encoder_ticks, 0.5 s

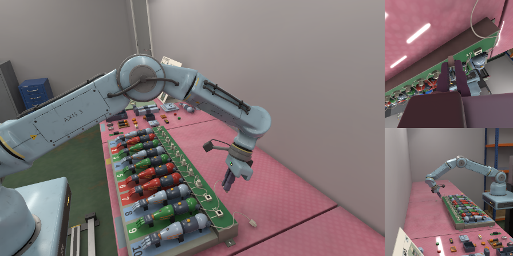R joints -2 61 -12 64 -26 98 -20, 631 -56 56, -46 -7 -89, -25 -95 20, 11. Torso joints 513. Base. Camera 352 -501 492, 34 84 -44, 92 -39 -3
2025,2745,1911,2780,1748,3164,1817,11,513,0,0,2048

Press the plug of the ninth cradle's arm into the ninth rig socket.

2057,2788,1960,2722,1619,3388,1543,0,513,0,0,2048
